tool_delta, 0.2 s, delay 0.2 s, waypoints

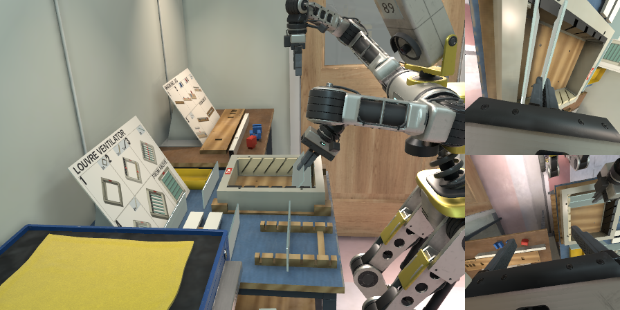R 209 263 1471, 0 100 0, -9 0 -100, 110. L 186 526 1225, -57 82 9, -81 -57 12, 3. Base. Camera 609, -2 36 93, 100 6 0

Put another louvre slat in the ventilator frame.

R499499500 L501499529500501500497 B500500500
